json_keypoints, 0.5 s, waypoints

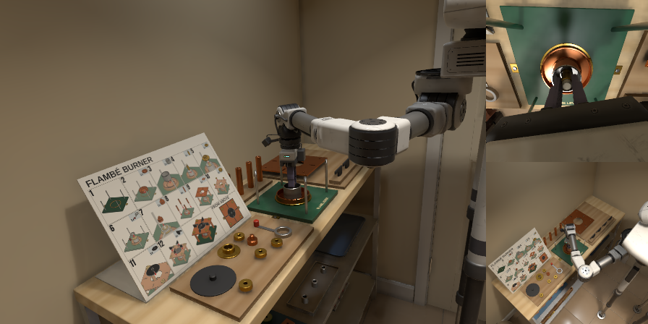R 631 140 72, 0 0 -100, 25 -97 0, 18. Base. Camera 176 1033 482, 56 -77 -31, -82 -56 -10
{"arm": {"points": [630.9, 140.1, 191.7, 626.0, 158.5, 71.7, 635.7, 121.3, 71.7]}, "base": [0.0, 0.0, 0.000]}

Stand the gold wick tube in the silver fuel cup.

{"arm": {"points": [631.1, 141.5, 190.7, 623.4, 166.7, 70.6, 636.9, 115.0, 70.8]}}
